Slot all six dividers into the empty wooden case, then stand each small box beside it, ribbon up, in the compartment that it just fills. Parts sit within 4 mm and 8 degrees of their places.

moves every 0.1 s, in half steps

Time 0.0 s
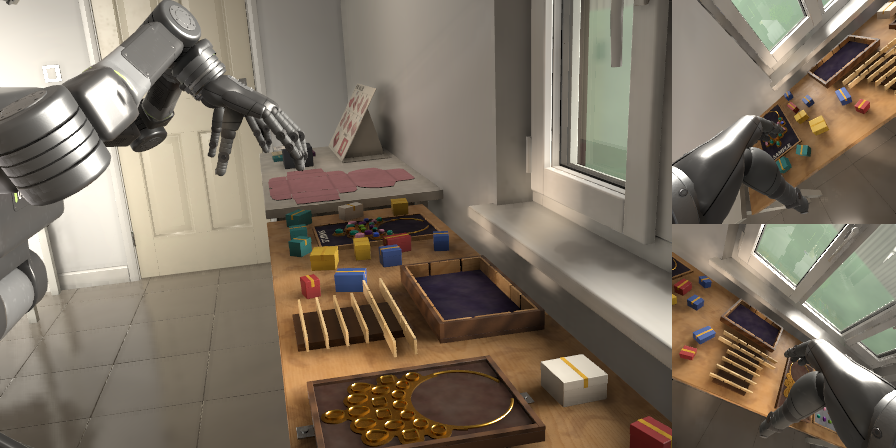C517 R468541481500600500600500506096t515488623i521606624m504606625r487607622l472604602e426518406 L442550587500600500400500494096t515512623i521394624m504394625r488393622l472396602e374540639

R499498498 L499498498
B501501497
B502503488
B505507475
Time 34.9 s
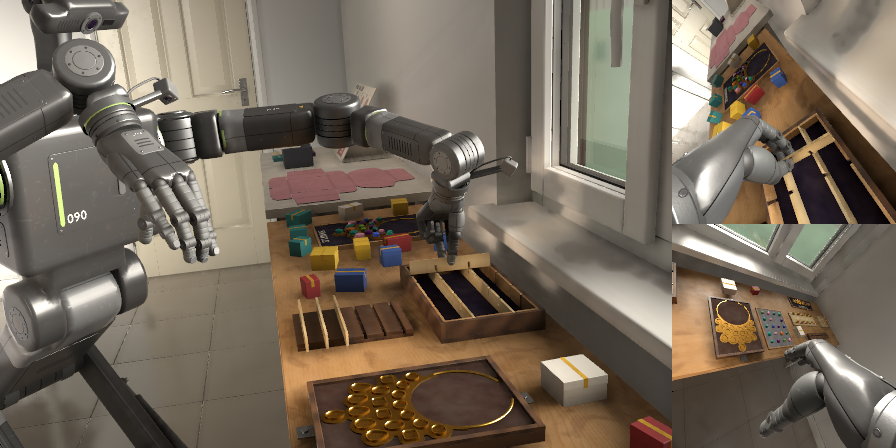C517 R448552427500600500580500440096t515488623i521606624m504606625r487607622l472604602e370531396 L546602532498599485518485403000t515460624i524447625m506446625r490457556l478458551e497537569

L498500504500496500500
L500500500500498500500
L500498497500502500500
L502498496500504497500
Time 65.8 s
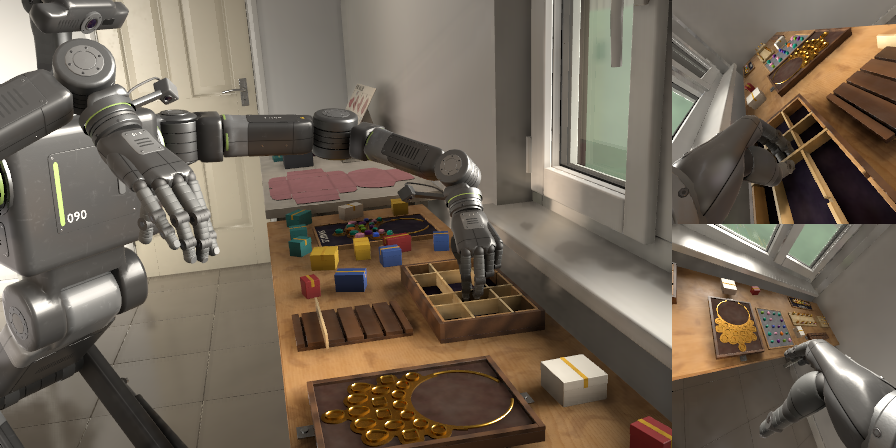C517 R448552427500600500580500440096t515488623i521606624m504606625r487607622l472604602e370531396 L550608505501600491494509599001t516462624i524446626m506447625r490457556l478458551e494545583

L497492500t499501500i500498500m500498500
L497486500t500502500i500497500m500497500
L497464500t499505500i500495500m500494500r500501502l500501503
L493442500500504500500r500502506
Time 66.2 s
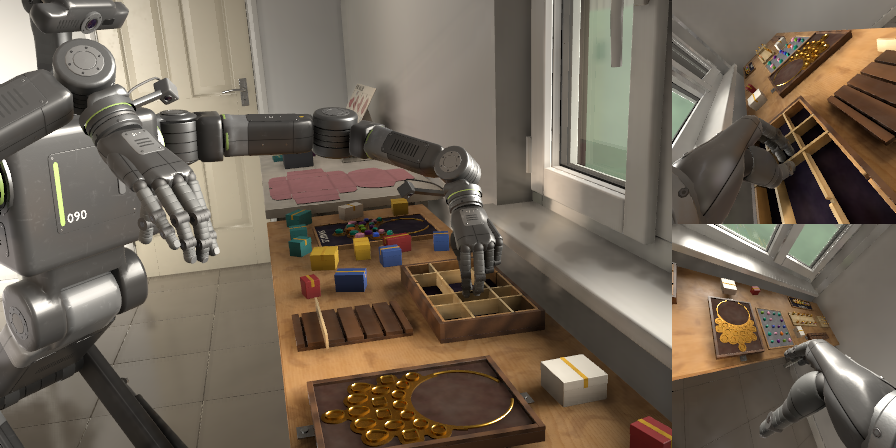C517 R448552427500600500580500440096t515488623i521606624m504606625r487607622l472604602e370531396 L550605505501600491494509599008t515465624i524442626m506443625r490458557l478459551e494544584

L466432495500520500500t500502500l501502506
L433436487500542500500r500501503l500501503
L403458480503562500500r500500502e502484496
L386482477503574500500r500500502l500500502e505492486
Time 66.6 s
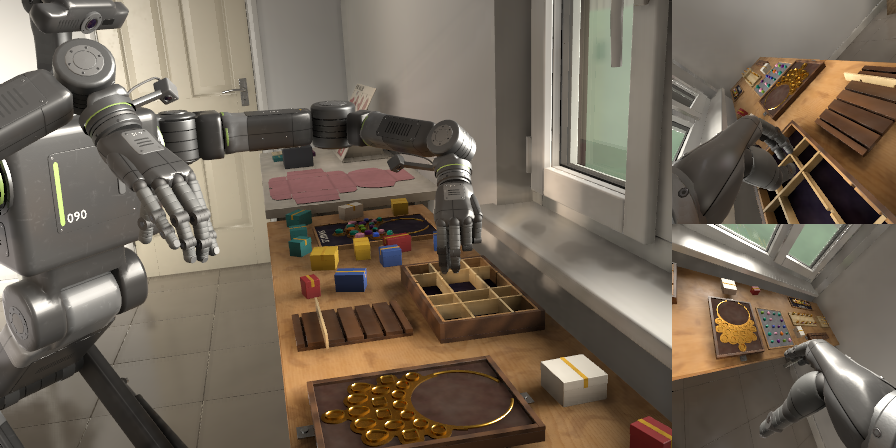C517 R448552428500600500580500440096t515488623i521606624m504606625r487607622l472604602e370531396 L538593503499600491520509598013t515467624i524439626m506440625r490460562l478460556e494540586

L379496475501578502500e506500478
L379498475501580502500r500500502e507504470
L379498475501578502500r500500502l501500502e507504465
L375500476503580500500r500500502e509504456
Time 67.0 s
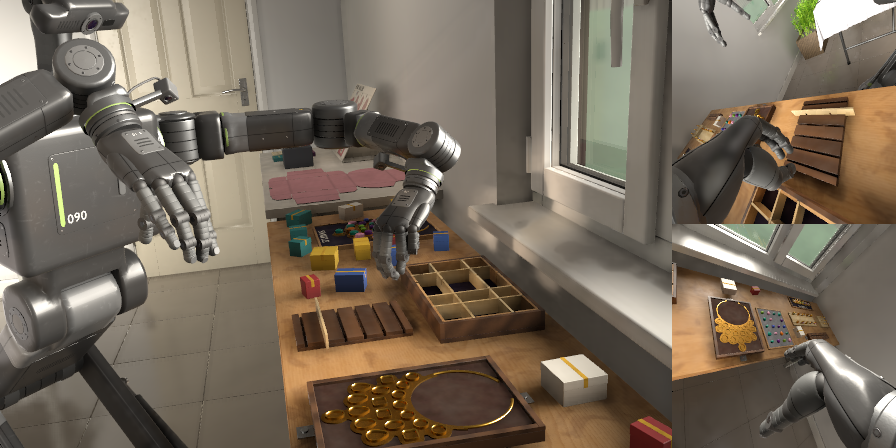C517 R448552427499600500580500440096t515488623i521606624m504606625r487607622l472604602e371531396 L514593498495600494568508573013t515467624i524439626m506439625r490460565l478460558e495540581

L379502475502578499500e509502451
L386506477500574500500e508504447
L401512481501564502500e507508445
L419522485501552502500e505512449
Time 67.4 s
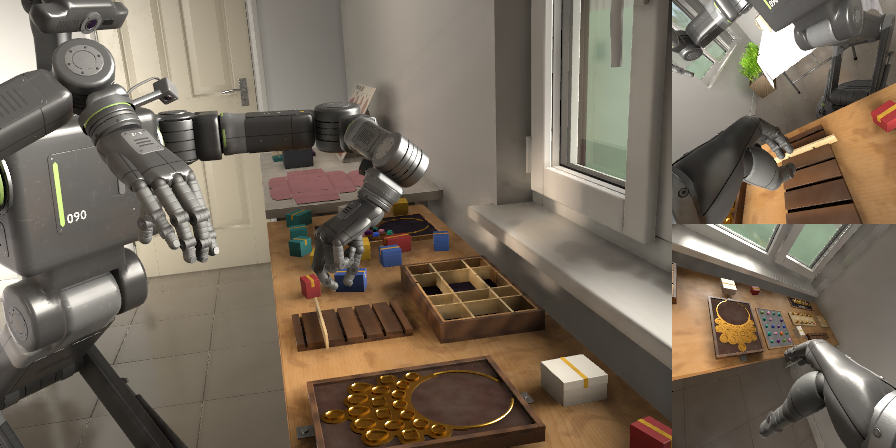C517 R448552427500600500580500440096t515488623i521606624m504606625r487607622l472604602e371531396 L491595494494600498595507530013t515467624i524439626m506439625r490460566l479460559e497541571

L450528490500532500500
L474528495500516500500
L490522500
L496512501
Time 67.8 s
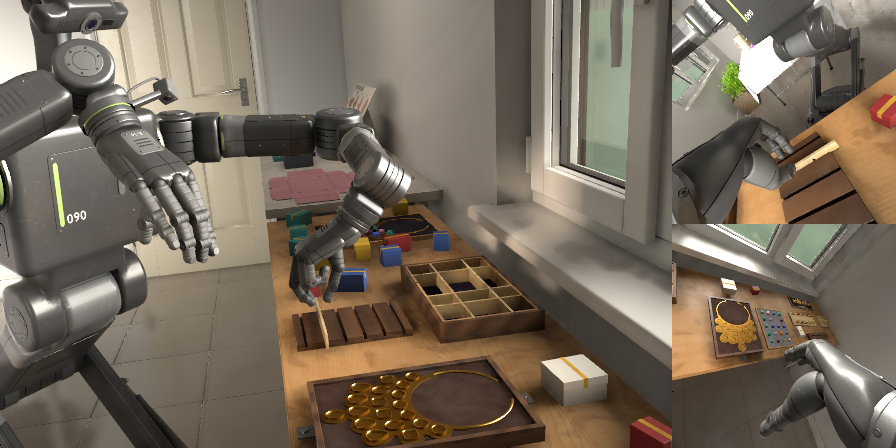C517 R448552427500600500580500440096t515488623i521606624m504606625r487607622l472604602e371531396 L485600492493600499599507515013t515467624i524439626m506439625r490460566l479460559e497544566

L498504501
hold
hold
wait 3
L501498502
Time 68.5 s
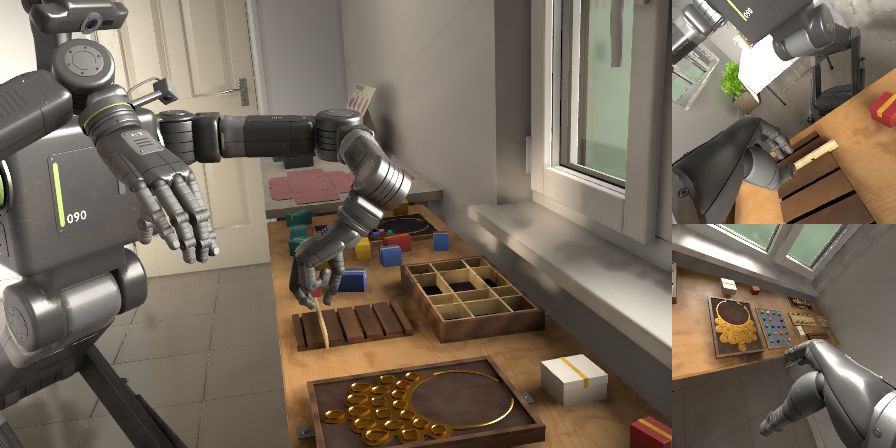C517 R448552427500600500580500440096t515488623i521606624m504606625r487607622l472604602e370531396 L485601492493600499599507515013t515467624i524439626m506439625r490460566l479460559e497544567

hold
hold
hold
L498508501
L498518501
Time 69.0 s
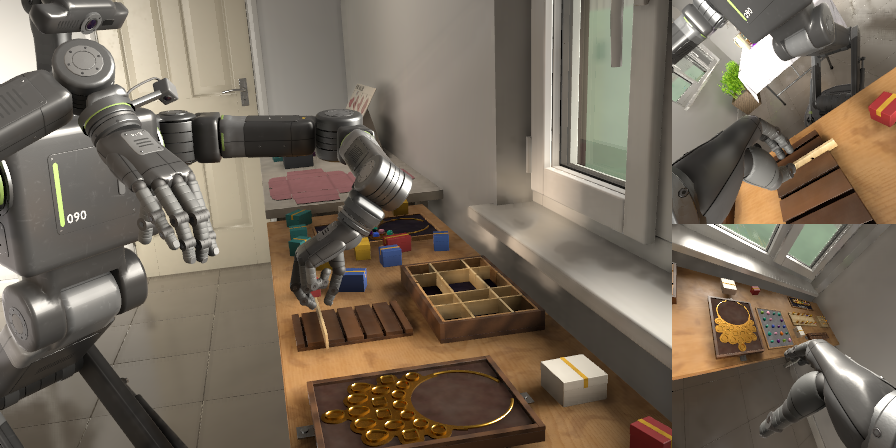C517 R448552427500600500580500440096t515488623i521606624m504606625r487607622l472604602e370531396 L485602492493600499599507515013t515467624i524439626m506439625r490460566l479460559e497544567

L500526500
L500528500t500498500i500504500m501503500
L498524501t500495500i500506500m501505500
L498516501i500506500m500505500
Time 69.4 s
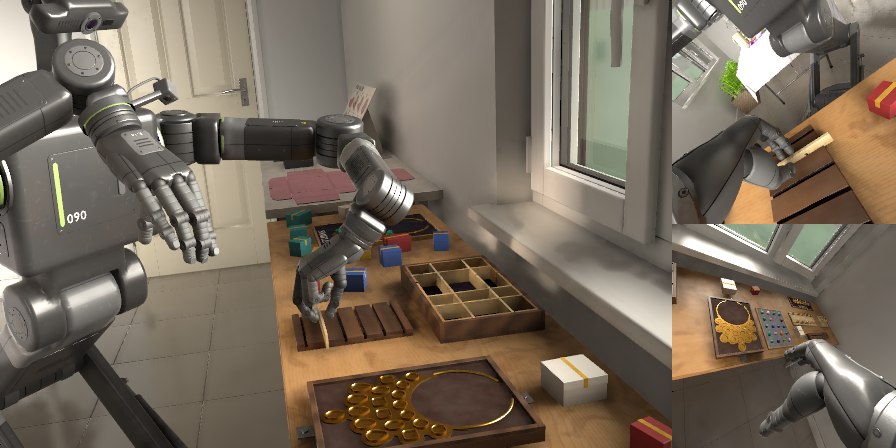C517 R448552427500600500580500440096t515488623i521606624m504606625r487607622l472604602e370531396 L485608493493600499599507515008t515465624i524442626m507442626r490460566l479460559e497547566

L497506500t500496500i499507500m500506500
Lt500496500m500506500
Lt499500500i499503499m500501500
Lt500491496i499505497m499503497r500500499l500500499
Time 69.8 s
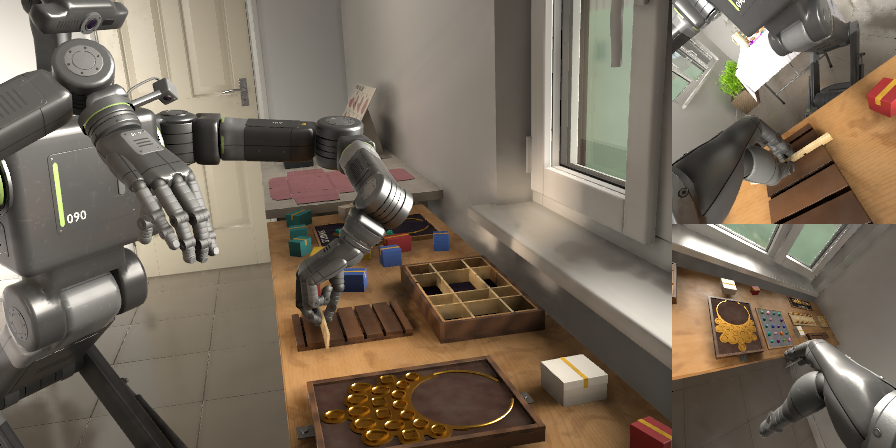C517 R448552427500600500580500440096t515488623i521606624m504606625r487607622l472604602e370531396 L485609492493600499599507515002t515463625i524447626m507447626r490460566l479460559e497548566

Lt502482493i498508496m499506495r500500497l500500497
L500488500t503477490i497511495m499509494
L498468501r500500497e501482502
L509444506500494500500r500500497l501499498e501470514
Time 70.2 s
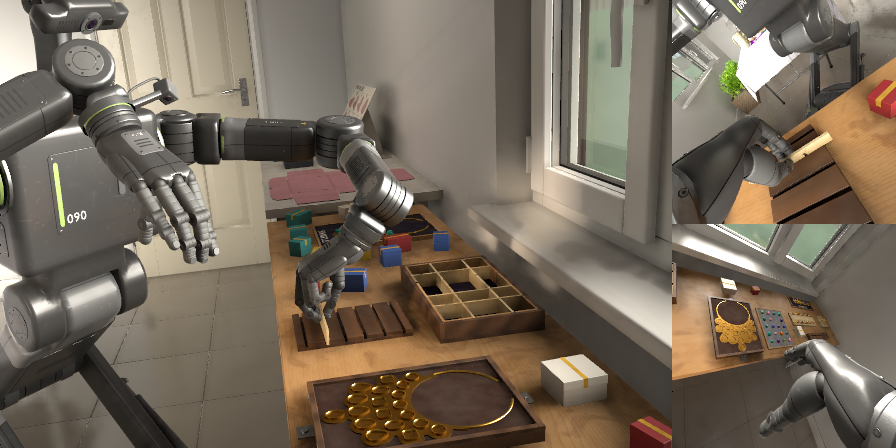C517 R448552427500600500580500440096t515488623i521606624m504606625r487607622l472604602e370531396 L485606492493600499599507515000t515460623i523447626m506447624r490460563l479460557e497546566

L526422515500480497500t502480492i498512495l501499498e501462529
L555430527501460494500r500500497l501499498e498466551
L581460539502442493500l500500498e493478568
L600488548504428492500r500499497l500500498e488488571
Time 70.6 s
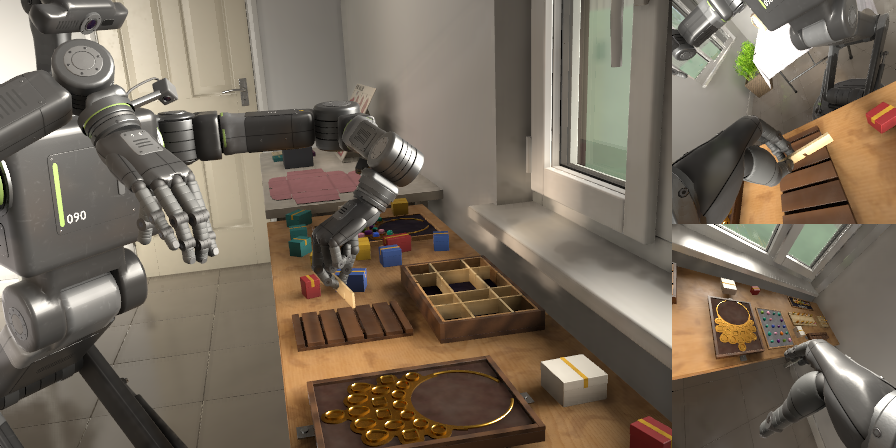C517 R448552427500600500580500440096t515488623i521606624m504606625r487607622l472604602e371531396 L493595496496600498594504534000t515460624i524447625m506447624r490460560l479459554e496540576

L607498550506422491500e486492568
L609498549508422491500r500499498l500499498e486490555
L607498547508424491500e488492544
L607496547510422493500e487492537
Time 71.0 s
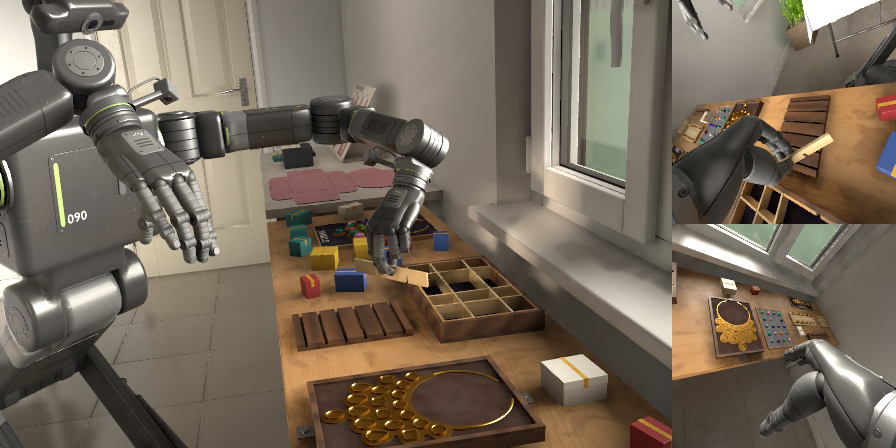C517 R448552427500600500580500440096t515488623i521606624m504606625r487607622l472604602e371532396 L518594507502600503558496581000t515460624i524447625m506447624r490459557l478459552e494538588

L607498547508422494500m500509496r500499499e490492527
L605498547509426496500e497490510
L595500541510432497500
L582504534509442498500
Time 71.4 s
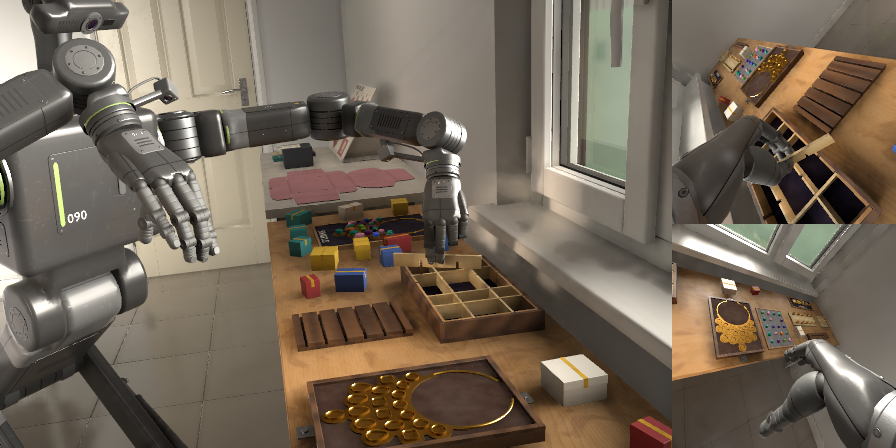C517 R448552428500600500580500440096t515488623i521606624m504606625r487607622l472604602e370531396 L537594516501600510515490598000t515460624i524447625m507446625r490458556l478458551e492536591

L562512526506456498500
L536516515503474498500
L514516505503488498500
L500516500t503480492m498510495r499499499
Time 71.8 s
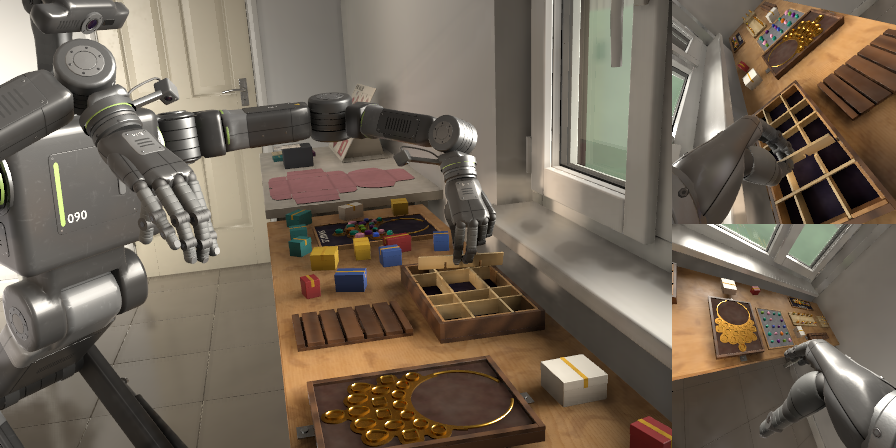C517 R448552428499600500580500440096t515488623i521606624m504606625r487607622l472604602e370531396 L549598521498599514487486598000t515460624i524447625m507446625r490458556l478458551e493537590

L496512498
L497506500
L497502500
hold
